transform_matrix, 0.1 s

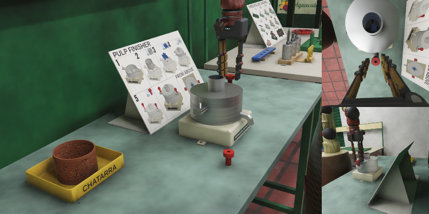R 431 -321 172, 0 0 -100, 94 -33 0, 39. Base. Camera 311 825 510, 29 -88 -37, -96 -29 -5
matrix: 0.331 0.944 0.004 0.431 0.944 -0.331 -0.002 -0.321 -0.001 0.004 -1.000 0.172; gripper: 0.039
base: 0.000 0.000 0.000

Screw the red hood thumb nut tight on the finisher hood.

matrix: -0.168 0.986 0.004 0.432 0.986 0.168 0.001 -0.321 0.000 0.004 -1.000 0.172
